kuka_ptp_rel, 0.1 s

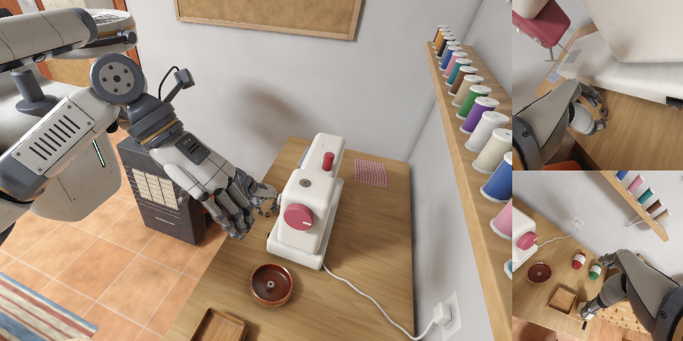R joints 109 24 -69 77 -110 99 -131, 529 -79 453, 0 0 -100, 100 0 0, 96, tips 15 -12 123, 21 106 124, 4 106 125, -13 107 122, -28 104 102. L joints 16 29 -17 92 -4 -82 66, 483 325 30, 4 3 -100, -64 -77 -5, 31, tips 15 -24 124, 24 -70 125, 6 -70 125, -10 -40 66, -21 -39 59. Torso joints 581. Camera 703 -331 774, -29 72 -63, 92 39 2

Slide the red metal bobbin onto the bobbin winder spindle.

L: PTP_REL {A1 -0.14, A2 -0.22, A3 -0.13, A4 -0.69, A5 -0.30, A6 0.72, A7 0.27}
L: GRIP(30.8)
